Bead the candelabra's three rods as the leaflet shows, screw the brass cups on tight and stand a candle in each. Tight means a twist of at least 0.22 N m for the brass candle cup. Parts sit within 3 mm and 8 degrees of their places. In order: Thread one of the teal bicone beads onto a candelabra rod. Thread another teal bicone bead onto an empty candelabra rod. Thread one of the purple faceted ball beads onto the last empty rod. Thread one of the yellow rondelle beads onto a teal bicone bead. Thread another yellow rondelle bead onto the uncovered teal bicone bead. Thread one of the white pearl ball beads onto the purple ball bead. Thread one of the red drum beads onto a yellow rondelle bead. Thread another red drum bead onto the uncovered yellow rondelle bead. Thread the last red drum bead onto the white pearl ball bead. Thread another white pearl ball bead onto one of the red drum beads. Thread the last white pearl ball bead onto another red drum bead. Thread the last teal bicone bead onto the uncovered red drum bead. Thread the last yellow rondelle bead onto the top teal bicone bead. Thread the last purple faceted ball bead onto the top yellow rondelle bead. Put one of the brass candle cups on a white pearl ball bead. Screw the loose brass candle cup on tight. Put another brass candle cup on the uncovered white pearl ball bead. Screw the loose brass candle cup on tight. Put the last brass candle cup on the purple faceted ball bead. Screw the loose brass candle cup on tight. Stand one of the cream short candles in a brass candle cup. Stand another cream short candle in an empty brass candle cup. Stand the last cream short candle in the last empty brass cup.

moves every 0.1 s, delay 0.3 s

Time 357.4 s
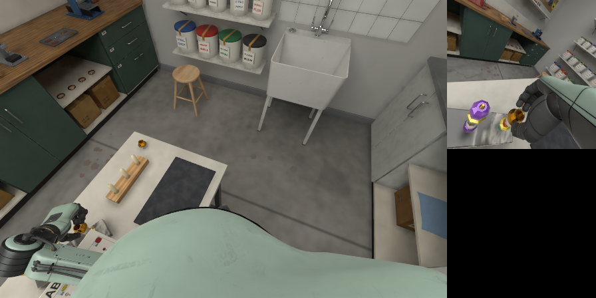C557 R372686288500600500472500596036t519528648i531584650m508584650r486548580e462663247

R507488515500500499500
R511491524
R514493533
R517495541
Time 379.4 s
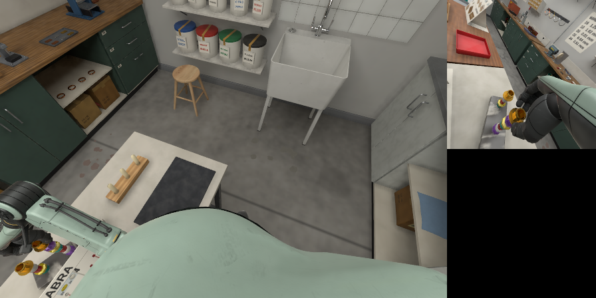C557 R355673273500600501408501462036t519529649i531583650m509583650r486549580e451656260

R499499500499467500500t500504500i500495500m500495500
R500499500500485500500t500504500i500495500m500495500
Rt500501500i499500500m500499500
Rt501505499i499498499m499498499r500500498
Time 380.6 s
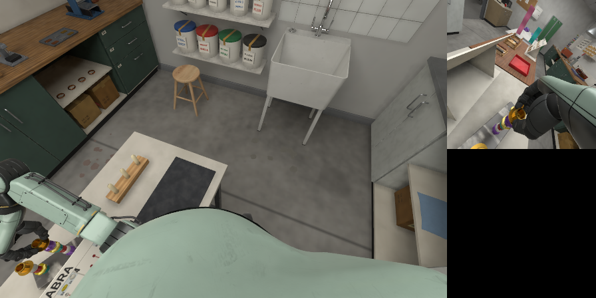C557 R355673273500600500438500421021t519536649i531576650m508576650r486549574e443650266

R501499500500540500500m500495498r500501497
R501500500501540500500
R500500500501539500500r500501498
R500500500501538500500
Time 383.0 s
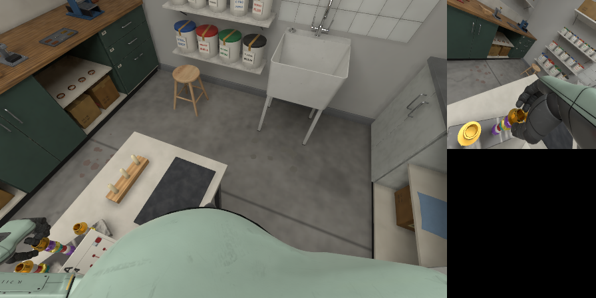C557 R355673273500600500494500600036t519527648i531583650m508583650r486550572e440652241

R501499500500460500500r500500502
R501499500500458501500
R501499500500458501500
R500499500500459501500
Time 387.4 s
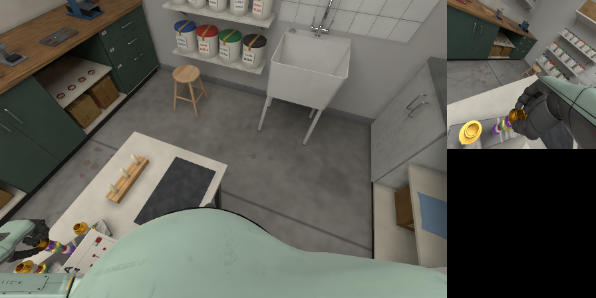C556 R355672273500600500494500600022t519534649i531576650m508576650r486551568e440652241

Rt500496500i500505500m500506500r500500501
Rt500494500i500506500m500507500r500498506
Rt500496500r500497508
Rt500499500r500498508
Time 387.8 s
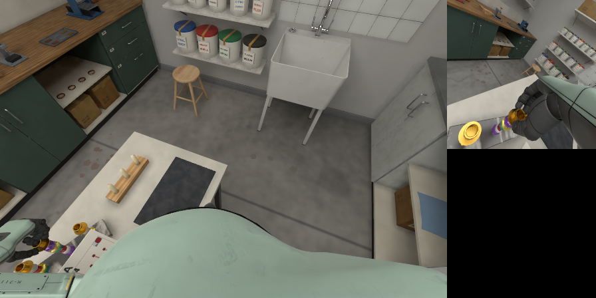C557 R355673273500600500494500600025t519533649i531577650m508577650r486551568e439652241

Rr500500506
R500500500500490500500
R500500500500472500500r500500502
R501499500500461500500
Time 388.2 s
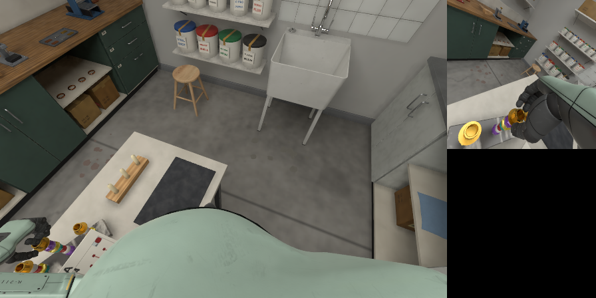C557 R355673273500600500494500600036t519528649i531583650m508584650r486548577e439652241

R502499500500458500500
R501499500500458501500
R500500501500459501500
R500500501499461501500
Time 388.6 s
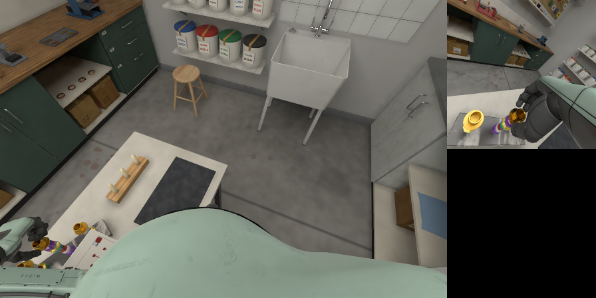C557 R355673273501600500459500591036t519528649i531583650m508584650r487548579e447656243

R500500501499462501500
R500499500499462501500
R500499500499461501500
R500500501499461500500
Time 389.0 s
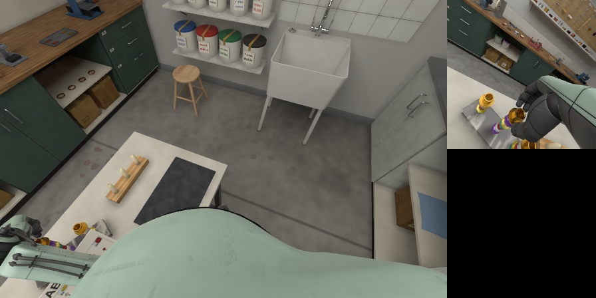C557 R355673273501600500413500549036t519528649i531583650m508584650r487548579e456660248

R500500501499461500500
R499499501499460500500
R500499501499458500500
R500499501499457500500t500502500i500499500m501499500
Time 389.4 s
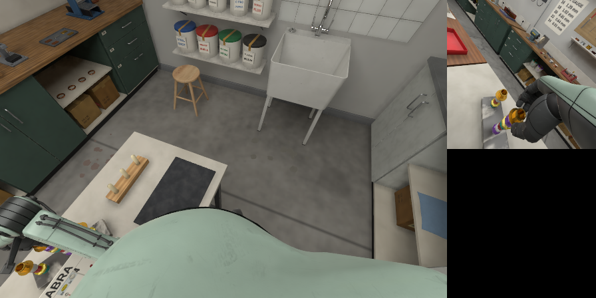C557 R355673273500600501400500492036t519528649i531583650m508584650r487548579e455659255

R500499501499457500500t500506500i500496500m501496500
R500499500499456500500i500492500m500493500
R500499500499466500500t500505500i500495500m500495500
R500499500500485499500t500505500i500495500m500495500
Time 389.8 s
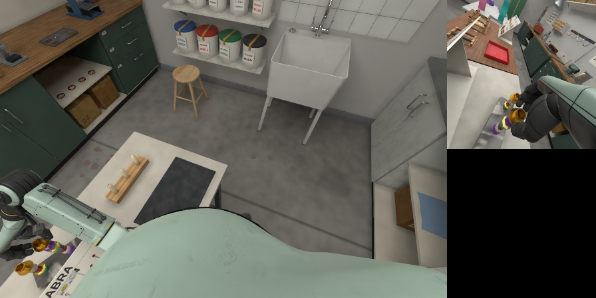C557 R355673273500600501425500434036t519529649i531583650m508584650r487548579e445652264

R500499500500497499500t500500499i500499500m500499500
Rt500503498i499498499m500499499
Rt501508498i499497499m500498499r500500497
Rt501510498i499496499m500496499r500500496
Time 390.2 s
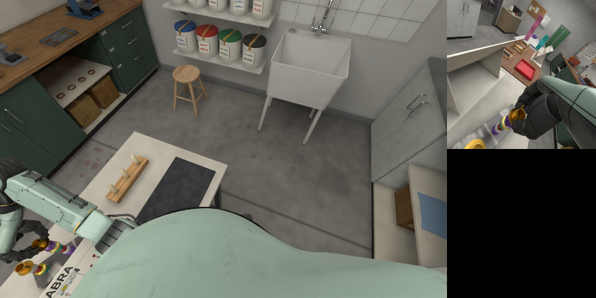C557 R355673273500600500464500407023t519534649i531577650m508577650r487548579e436644269

R500499500500510500500m500496499
R500500500500528500500i499495499m499495498r500500497
R501500500500540500500t501509498r500500497
R501499500500543500500i499495499r500500497
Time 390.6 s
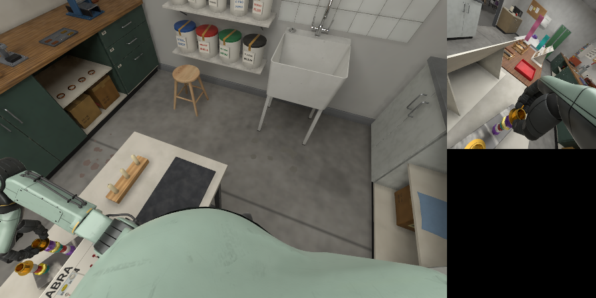C557 R355673273500600500463500407022t520536648i531576650m508577650r487548577e435643269

R500500500500543500500t501509498r500501497
R500500500501541500500
R500500500501540501500r500501497
R500500500501540501500
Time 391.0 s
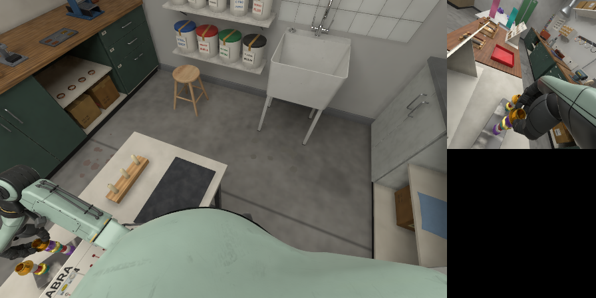C557 R355673273501600499416500446021t519536648i531576650m508576649r487549573e449655262

R500500500500539500500r500501497
R500500500500538500500
R500500500501538500500
R500500500501538499500i499494498r500501499
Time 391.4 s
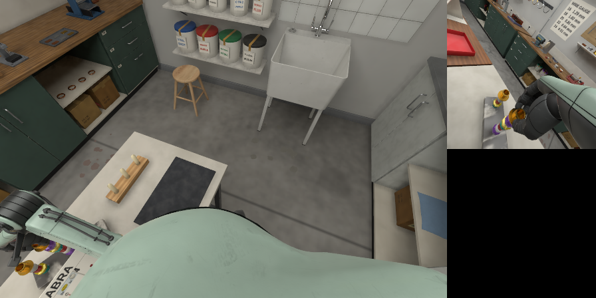C556 R355673273500600500400500505021t519536648i531576650m507576649r486550569e456660253

R500500501500538499500
R500500501500539500500
R501500501501541500500
R501500501501542499500
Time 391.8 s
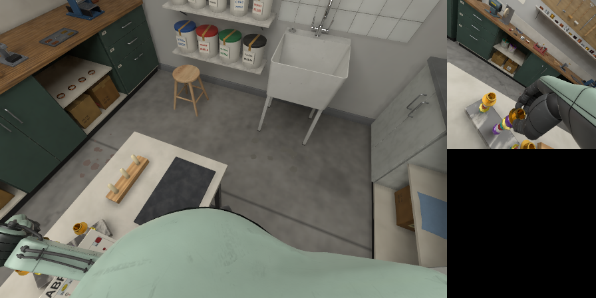C557 R355673273500600499416500554021t519536648i531576650m507576649r486551567e456660248

R500500501500543499500
R500500501500533499500t500505499i500497500m500499500
R501500501501515499500t500501500i500501500m500501500
R501500501500504499500t501500500
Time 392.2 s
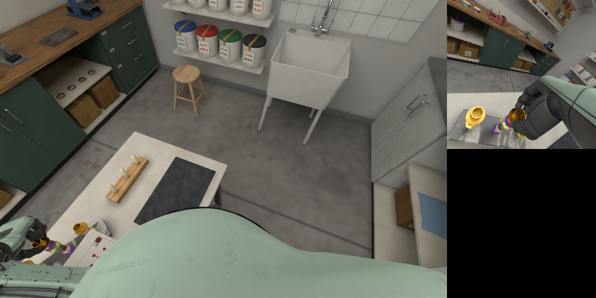C556 R355673273499600499464500593021t520535648i531575650m507575649r486551567e447656243

Rt501500500m500501500
Rt500499500i500501500m500501500
Ri500502500m500502500
Rt500496499i500506500m500505500r500500501
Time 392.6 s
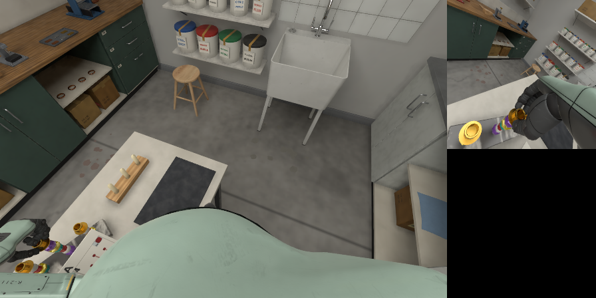C557 R355673273500600500495500600023t519534649i531576650m507576649r486551567e440652241

Rt500495499i500506500m500505500r500498506
Rm500504501r500497508
Rt500499500r500497508
Rm501502500r500499506
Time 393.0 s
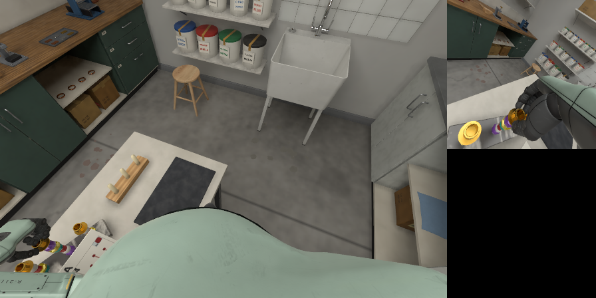C557 R355673273500600500494500600030t519531648i531581650m508580649r486551568e439652241

R500500499500490500500r500500504
R500500500500472500500
R501499500500460501500
R501499501500458501500r500500501
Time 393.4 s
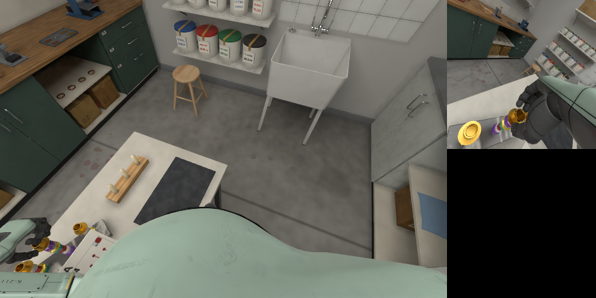C557 R355673273500600500494500600036t519528648i531583650m508583650r487548577e439652241

R501499501500458501500
R500499500500459501500
R500500500500461501500
R500500501499462501500
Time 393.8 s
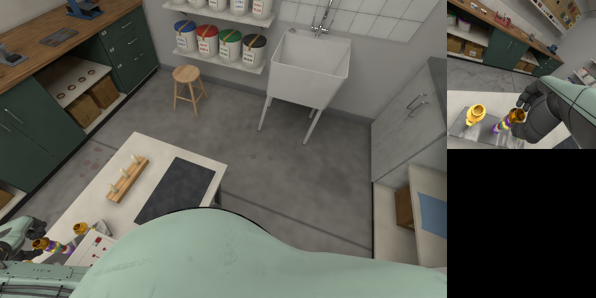C557 R355673273501600500438500579036t519529648i531583650m509584649r486548579e452659245

R500499501499462501500
R500499501499461501500
R500500500499461500500
R499499500499461500500
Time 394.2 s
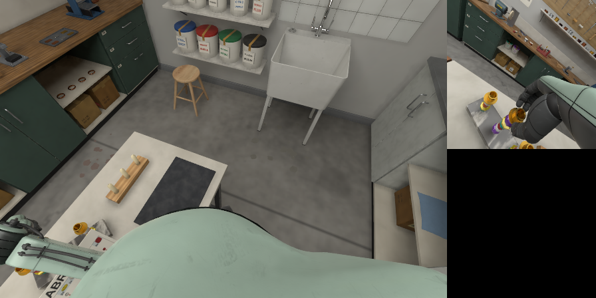C557 R355673273501600501407500536036t519529648i531583650m509584649r486548580e456661250

R499499501499460500500
R500499501499458500500
R500499501499457500500i500499500
R500499501499456500500t500503500i500495500m500496500
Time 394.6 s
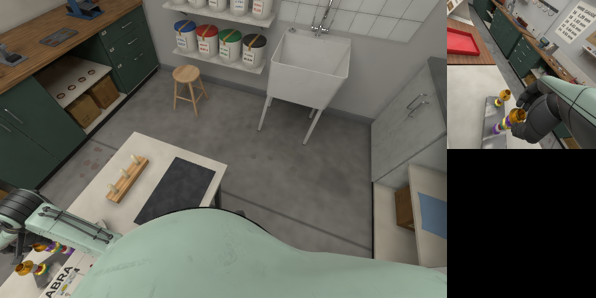C557 R355673273500600501405500469036t519529648i531583650m509584649r486548580e451656260

R499499500499456500500t500507500i500492500m500493500
R499499500499467500500t500509500i500495500m500490500
R500499500500485500500t500503500i500495500m500496500
R501499500500497499500t500499500i500499500
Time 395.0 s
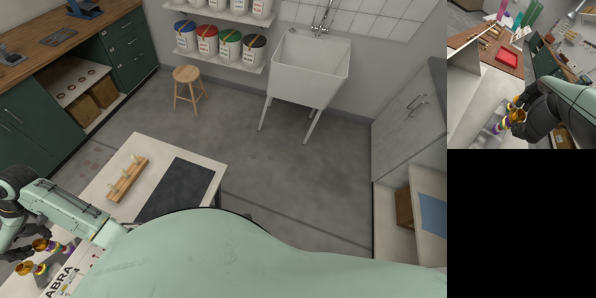C557 R355673273500600501438500422034t520529648i531582650m509583649r486548580e442649266

Rt500502499i499498499r500500499
Rt500507499i499497499m499497499r500500497
Ri499496499r500500496
R500499500500510500500t500507498r500500496
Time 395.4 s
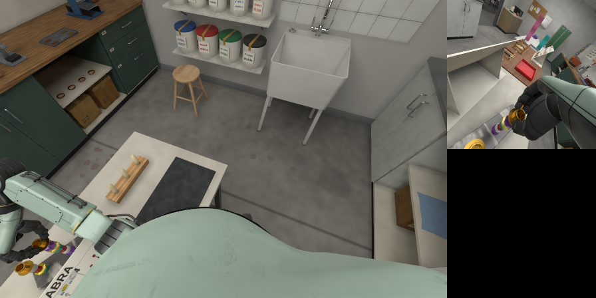C557 R355673273500600500464500407024t520533649i531576650m509577650r486548580e435644269

R500499500500528500500t500508498i500494499m500495499r500500497
R500500500500540500500r500500497
R501500500500543501500t501509498m500495498r500501497
R501500500500543501500r500501497
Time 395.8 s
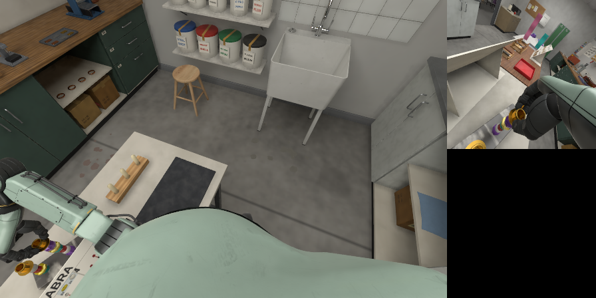C557 R355673273501600500452500412022t519535648i531575650m508576650r487548575e440647267

R500500500500542500500r500501497
R500500500501540500500i498495498r500501497
R501500500501539500500
R501500500500539500500r500501498
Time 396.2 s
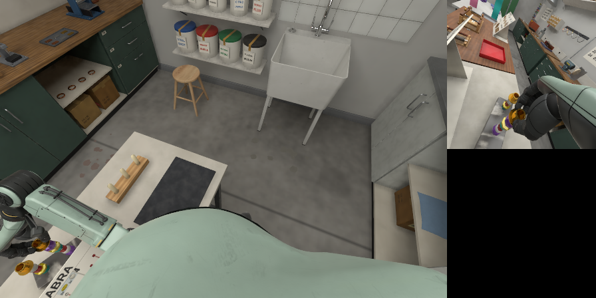C557 R355673273500600499412500453021t519535648i532574650m508576650r486549572e449655261

R500500500500538500500
R500500500501538500500
R501500500501538499500
R501500500501538499500
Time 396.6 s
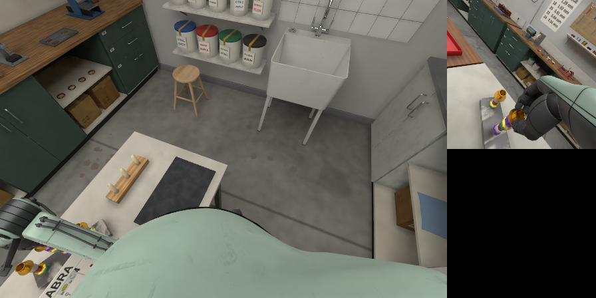C557 R355673273500600499401500513021t519535648i531575650m508576650r486550569e456660253

R500500500500539499500
R501500500500541500500
R501500501501542499500
R500500500501542499500
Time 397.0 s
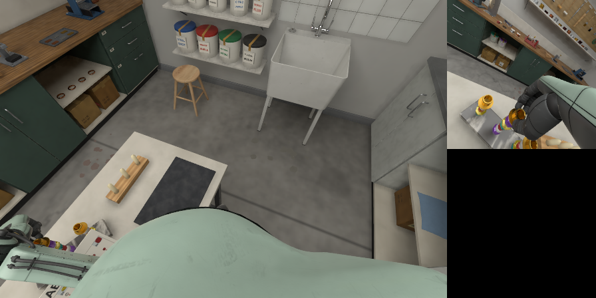C557 R355673273500600500425500566021t519535648i531575650m508575649r486551568e454660246

R501500500500533499500t500505499i500497499m500498499
R501500501500516499500t500501500i500501500m500501500
Rt500499500
Rm500501500
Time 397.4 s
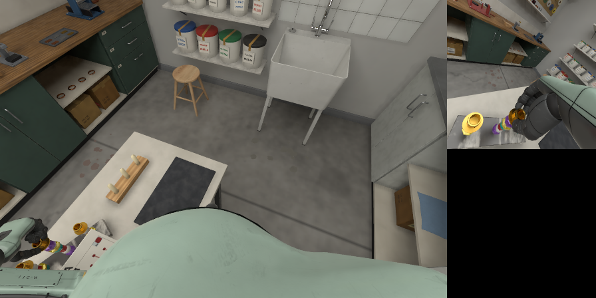C557 R355673273499600500480500598021t520535648i531575650m508575649r486551568e443654242

Rt500499500i500501500m500501500
R500500500i500501500m500502500
Rt500496500i500506500m500505500r500500501
Rt500494500i500507500m500506500r500498506
